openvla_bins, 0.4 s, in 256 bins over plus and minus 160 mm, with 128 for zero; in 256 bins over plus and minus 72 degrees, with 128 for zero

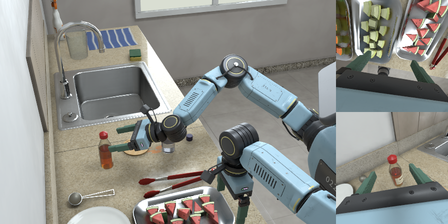R -175 93 1233, -94 19 29, 14 -55 82, 91. L 165 240 958, 0 83 55, -29 -53 80, 110. Camera 1841, 0 -83 -55

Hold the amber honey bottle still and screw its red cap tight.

124 131 132 128 128 136 211 128 128 128 128 128 128 255
